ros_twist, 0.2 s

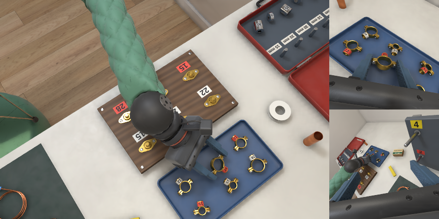R 596 -405 291, 86 11 -49, -5 -95 -31, 110. L 971 -198 26, 71 -35 -61, -45 -90 0, 52. Camera 860 -331 708, -2 36 -93, 100 3 -1

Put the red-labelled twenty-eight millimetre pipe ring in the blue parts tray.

right_twist: {linear: {x: 0.000, y: 0.000, z: 0.000}, angular: {x: 0.00, y: 0.00, z: 0.00}}
right_gripper: {position: 0.110}
left_twist: {linear: {x: -0.004, y: -0.002, z: 0.000}, angular: {x: 0.00, y: 0.00, z: 0.00}}
left_gripper: {position: 0.063}
